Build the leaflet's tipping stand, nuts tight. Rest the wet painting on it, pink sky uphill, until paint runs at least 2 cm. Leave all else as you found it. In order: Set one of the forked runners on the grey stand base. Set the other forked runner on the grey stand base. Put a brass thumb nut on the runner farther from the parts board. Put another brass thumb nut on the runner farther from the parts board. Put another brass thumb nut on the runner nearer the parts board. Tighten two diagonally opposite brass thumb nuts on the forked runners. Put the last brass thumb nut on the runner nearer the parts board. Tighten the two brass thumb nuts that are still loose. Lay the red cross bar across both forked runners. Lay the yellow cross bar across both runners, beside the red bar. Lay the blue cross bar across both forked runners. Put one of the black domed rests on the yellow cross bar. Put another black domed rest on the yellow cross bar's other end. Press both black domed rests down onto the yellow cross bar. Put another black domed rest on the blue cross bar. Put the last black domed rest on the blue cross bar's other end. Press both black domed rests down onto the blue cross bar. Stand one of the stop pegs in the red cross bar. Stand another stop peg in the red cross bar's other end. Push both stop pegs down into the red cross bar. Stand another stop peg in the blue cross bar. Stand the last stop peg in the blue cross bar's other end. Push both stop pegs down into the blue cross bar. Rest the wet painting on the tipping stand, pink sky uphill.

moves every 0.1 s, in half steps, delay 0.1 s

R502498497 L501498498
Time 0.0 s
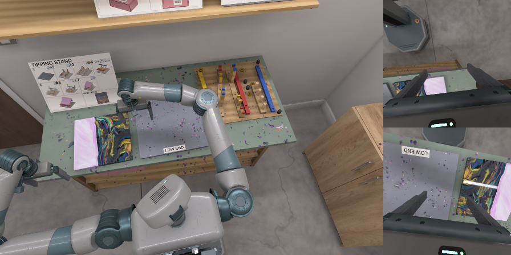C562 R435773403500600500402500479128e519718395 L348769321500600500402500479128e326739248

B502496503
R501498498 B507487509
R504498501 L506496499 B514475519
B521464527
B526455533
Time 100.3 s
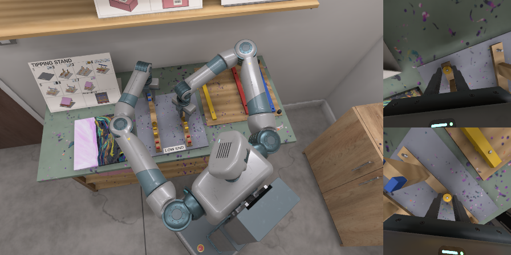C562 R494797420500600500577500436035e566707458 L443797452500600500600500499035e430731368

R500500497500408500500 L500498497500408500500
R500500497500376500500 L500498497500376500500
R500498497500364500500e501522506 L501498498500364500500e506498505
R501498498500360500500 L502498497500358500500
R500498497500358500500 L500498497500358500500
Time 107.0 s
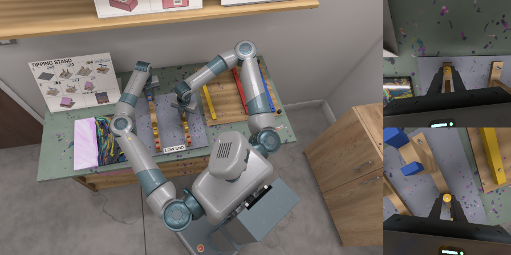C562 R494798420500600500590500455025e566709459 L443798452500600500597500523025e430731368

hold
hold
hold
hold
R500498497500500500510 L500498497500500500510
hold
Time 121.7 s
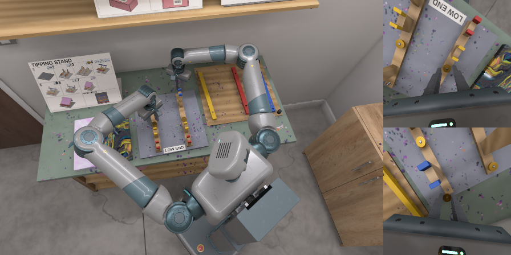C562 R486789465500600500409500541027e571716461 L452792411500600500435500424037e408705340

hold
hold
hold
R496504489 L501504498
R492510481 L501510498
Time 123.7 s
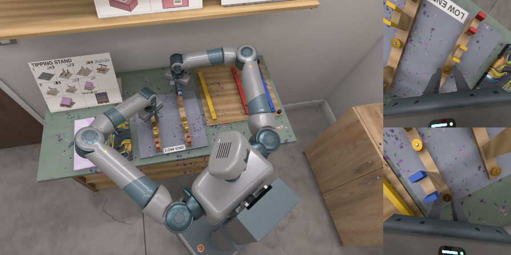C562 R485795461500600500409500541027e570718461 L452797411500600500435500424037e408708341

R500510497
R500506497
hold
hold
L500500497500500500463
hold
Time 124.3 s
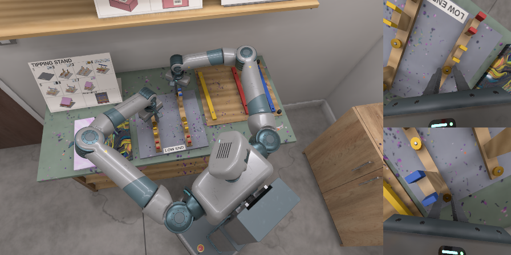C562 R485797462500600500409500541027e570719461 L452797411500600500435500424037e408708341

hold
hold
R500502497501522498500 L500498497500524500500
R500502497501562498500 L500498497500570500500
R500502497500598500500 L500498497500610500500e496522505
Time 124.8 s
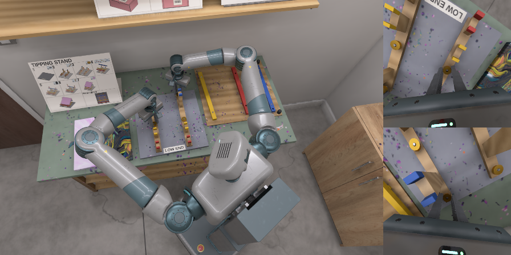C562 R485797462500600500412500547027e569719461 L452797411500600500429500429027e408708341

R500500497500618500500 L501498498500632500500
R500500497500626500500e492488497 L501498498500640500500
R500500497500628500500 L501498498500642500500
R500500497500628500500 L501498498500642500500e494522501
R500500497500626500500 L501498498500642500500
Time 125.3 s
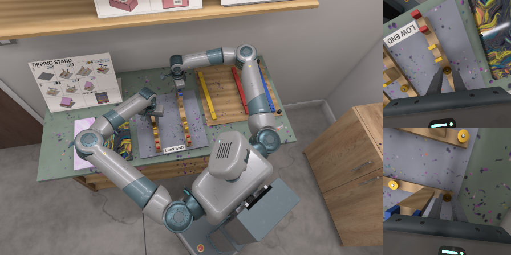C562 R485797461500600500479500598027e569717461 L452797411500600500402500519027e406713341

R500500497500626500500 L501498498500644500500
R500500497500628500500e492486497 L501498498500644500500e496522499
R500500497500628500500 L501498498500642500500
R500498497500628500500 L502498497500642500500
R500498497500626500500 L502498497500642500500e498522503
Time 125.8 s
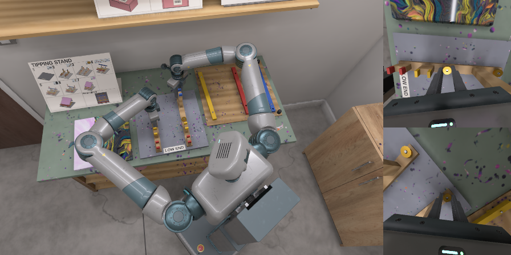C562 R485797461500600500567500575027e569714460 L452797411500600500468500595027e405717341

R500498497500626500500 L502498497498644499500
R500498497500626500500e489482494 L502498497498644499500e499516502
R500498497500626500500 L502498497498642499500
R500498497500626500500 L502498497498642499500
R500498497500626500500 L502498497498642499500e497518500
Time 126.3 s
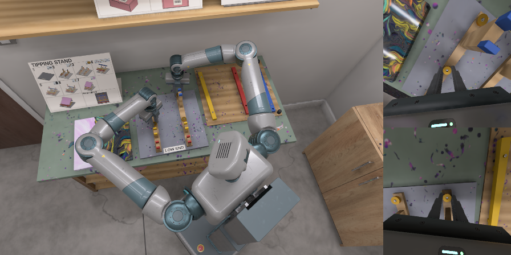C562 R485797461500600500600500491027e568710459 L452797411500600500567500574027e404721341

R500498497500626500500 L502496497498642499500
R500498497500626500500 L502496497500644500500e500510503
R500496497500626500500 L501496496500644500500
R500496497500604500500 L501496496500618500500
R500496497500564500500 L501496496500572500500
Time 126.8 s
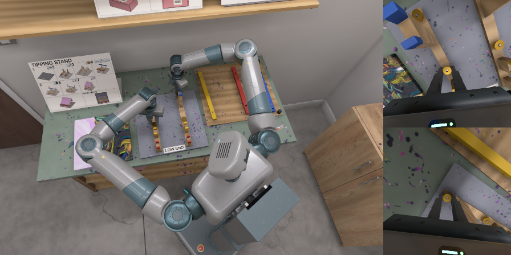C562 R485797461500600500552500415027e567706458 L452797411500600500598500479027e404724341

R500496497500530500500e488494496
hold
R500496497500502500500
hold
R500496497500500500510 L501496496500500500510
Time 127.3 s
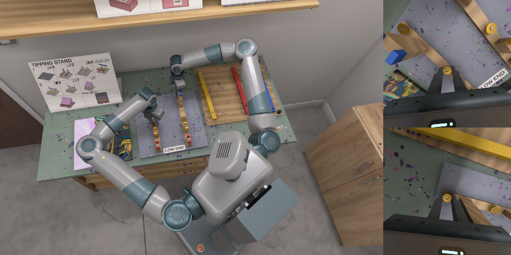C562 R485797461500600500534500406027e566704457 L452797411500600500591500458027e404725341

R500496497500500500508 L501496496500500500508
R500498497
hold
R501500498500492500500 L500500500500492500500
R501498498500452500500 L501500498500454500500e502494501
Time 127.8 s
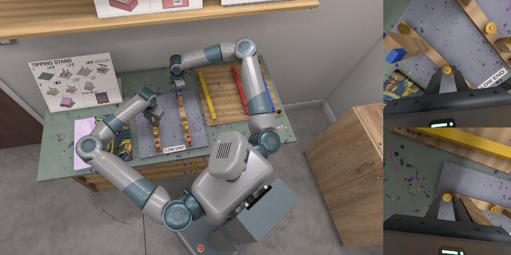C562 R484797461500600500534500406035e566704457 L452797411500600500591500458035e404725341

R502498497500408500500 L501498498500408500500
R501498496500376500500 L501498498500376500500
R501498496500364500500 L501498498500364500500e503490502
R501498498500360500500 L500498497500360500500
R500498500502360501500 L500498497500358500500
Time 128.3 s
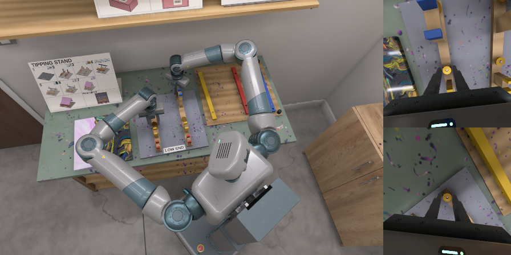C562 R484797461500600500589500453035e567708458 L452797411500600500596500529035e404723341

R501498498502358501500e501522506 L500498497500358500500e502488501
R501498498502358501500 L501498498500358500500
R500498497500358500500 L501498498500358500500
R500498497500358500500 L500498497500358500500e506486505
R501498498500358500500 L500498497500358500500
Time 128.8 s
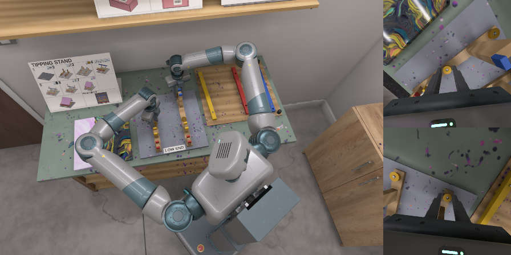C562 R485797461500600500584500554035e568712460 L452797411500600500522500598035e404720341

R501498498500360500500e498518503 L500498497500358500500
R502498497500360500500 L500498497500358500500
R500496497500358500500 L501498498499360502500e506480502
R500498497500358500500 L501498498499360502500
R501498498500358500500 L501498498500358500500
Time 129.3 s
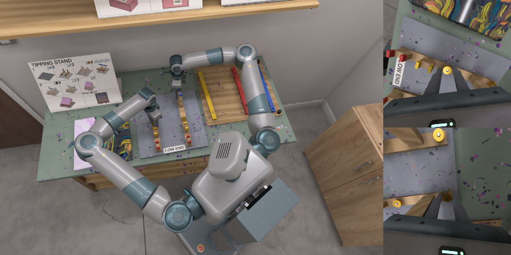C562 R484797461500600500496500600035e569716461 L452797411500600500426500568035e405717341

R501498498500360500500e498516503 L500498497500358500500e508482503
R501498498500358500500 L500498497500358500500
R500498497500358500500 L500496497500358500500e511476506
R501500498500358500500 L501498498500358500500
R500498497500358500500e494510501 L501498498500358500500
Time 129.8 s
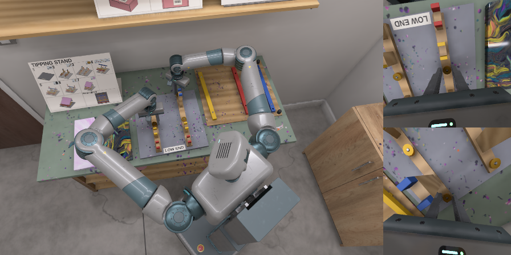C562 R485797461500600500411500546035e569719461 L452797411500600500405500469035e407711341

R500498497500360500500 L500498497500360500500
R500498497500358500500 L500498497500360500500e512474504
R500498497500358500500 L500498497500358500500
R501498498500358500500 L501498498500358500500
R501498498500360500500 L501498498500358500500e515472504
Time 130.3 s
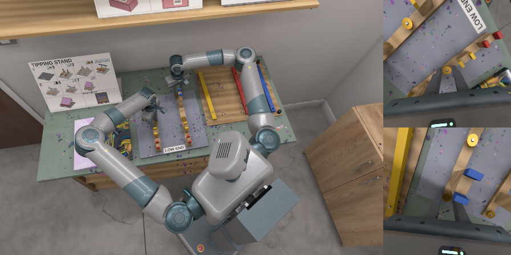C562 R484797461500600500416500446035e569722462 L452797411500600500479500402035e409706341

R501498498500360500500 L501498498502360501500
R500498497500392500500e497508500 L500498497502392501500
R502498497500436500500 L501498496500438500500
hold
hold
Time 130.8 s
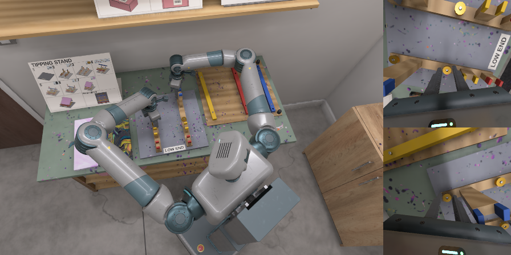C562 R485797461500600500479500402035e570724462 L452797411500600500554500416035e412700342

L500498497500498500500
hold
hold
R500498497500502500465 L501498498500500500465
hold
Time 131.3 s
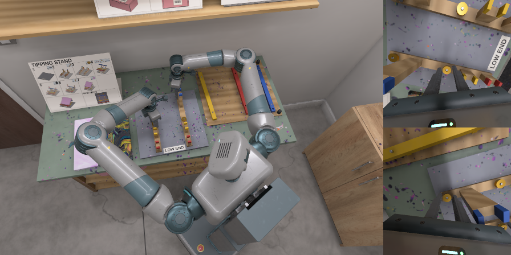C562 R485797461500600500480500402035e570724462 L452797411500600500556500417035e412700342

hold
hold
R500498497500512500500 L501498498500514500500
R500498497500554500500 L501498498500556500500
R500498497500598500500 L501498498501598498500
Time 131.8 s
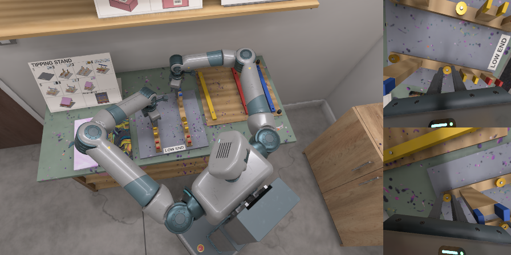C562 R485797461500600500476500403025e570724462 L452797411500600500552500414026e412700342

R500498497500628500500e494490498 L500498497501628498500e484534498
R500498497500638500500 L500498497501638498500
R500498497500640500500 L500498497500640500500
R500498497500642500500 L501498498500640500500e488530499
R500498497500642500500 L501498498501640498500
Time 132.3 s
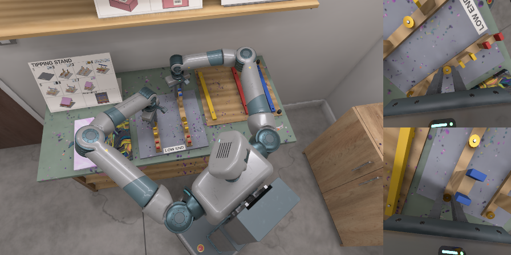C562 R485797462500600500407500462025e570722462 L452797411500600500462500408026e409706341

R500498497500642500500e492486497 L500498497501640498500
R500498497500642500500 L500498497500642500500
R500498497500642500500 L500498497500642500500e493528502
R500498497500642500500 L500498497500642500500
R500498497500642500500 L500498497500640500500e494522501
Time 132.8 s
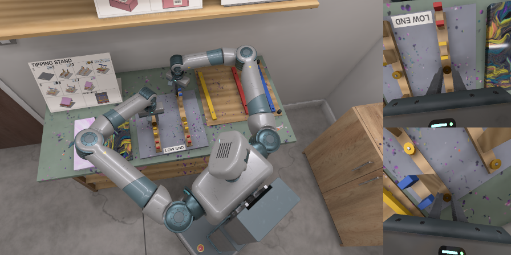C562 R485797462500600500421500562025e570719461 L452797411500600500401500487026e407712341

R500498497498640499500 L500498497500640500500
R500498497498640499500e491484495 L500498497500640500500
R500498497498642499500 L500498497498642499500
R500498497500642500500 L500498497498642499500e498520503
R500498497500642500500 L500498497500640500500
